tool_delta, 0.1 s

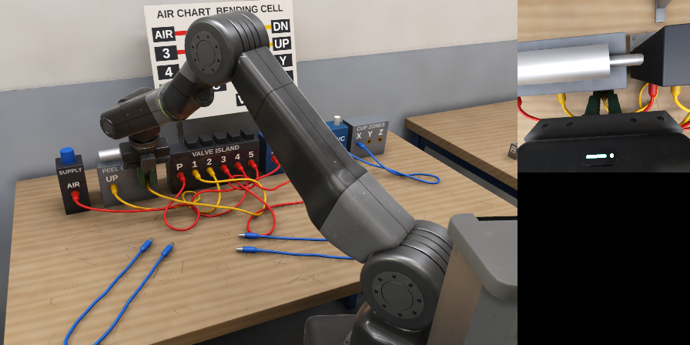R -272 579 1007, -10 97 23, 92 0 39, 13. Base. Camera 642, 1 48 88, 100 -2 0

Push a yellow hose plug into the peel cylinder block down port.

R499500500500500500487 B500500500
